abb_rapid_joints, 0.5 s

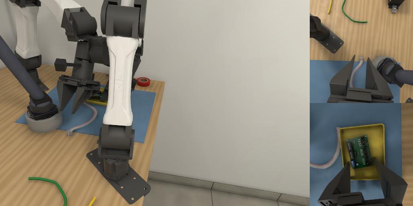R joints 45 21 109 50 69 92, 232 13 18, -25 25 -94, 73 68 -2, 68. L joints 77 17 99 54 63 110, 33 -110 102, -42 -25 -87, -50 87 -1, 34. Camera -154 -595 450, 63 56 -54, 70 -70 10
T_ROB_R: MoveAbsJ [44.8,21.3,109.1,49.8,69.4,92.1], vmax, fine, tool0;
T_ROB_R: g_MoveTo 68.1;
T_ROB_L: MoveAbsJ [77.4,16.9,99.0,54.0,62.5,109.8], vmax, fine, tool0;
T_ROB_L: g_MoveTo 33.9;

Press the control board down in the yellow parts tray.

T_ROB_R: MoveAbsJ [44.8,20.7,107.3,52.9,69.3,92.4], vmax, fine, tool0;
T_ROB_R: g_MoveTo 74.9;
